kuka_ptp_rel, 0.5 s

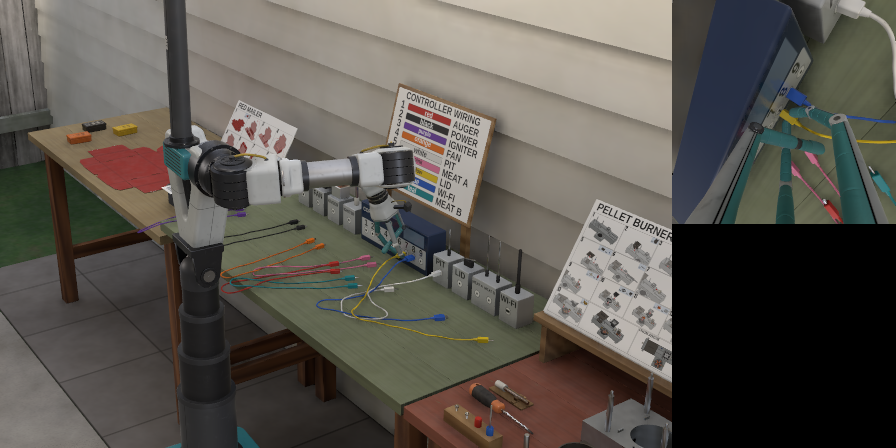R joints 94 24 -111 89 -111 61 72, 631 -22 52, 42 2 -91, -91 -4 -42, 42, tips 0 54 154, 10 10 201, -10 10 201. Torso joints 417. Base. Camera -908 -2318 1330, 46 80 -40, 87 -50 0

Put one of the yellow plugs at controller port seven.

PTP_REL {A1 0.06, A2 0.06, A3 0.00, A4 0.20, A5 -0.08, A6 0.05, A7 0.15}
GRIP(51.9)
SET_index({index_x 25.0, index_y 9.3, index_z 5.5})
SET_middle({middle_x -22.0, middle_y 9.5, middle_z 5.4})
